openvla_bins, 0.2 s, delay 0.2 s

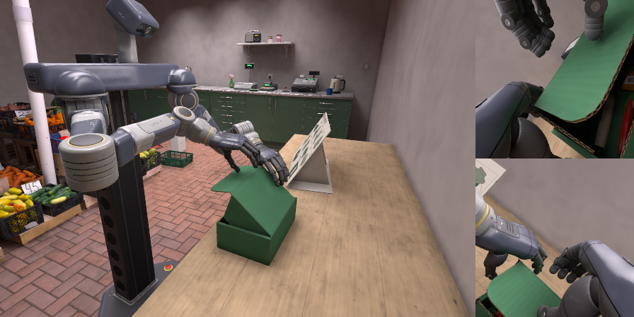R 26 20 813, 42 83 36, 91 -35 -25, 47, tips 15 16 125, 21 78 126, 4 78 125, -12 78 122, -27 80 109. L 115 81 881, 33 94 1, -35 11 93, 75, tips 15 -2 124, 21 -93 126, 4 -92 126, -13 -92 122, -28 -94 107. Base. Camera 503, 1 -94 -34

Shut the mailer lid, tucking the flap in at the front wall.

128 129 128 128 128 127 125 128 128 128 128 128 128 128 128 128 128 128 128 128 128 128 142 125 132 124 123 147 196 128 128 128 128 127 127 128 128 128 128 128 128 128 128 128 128 128 128
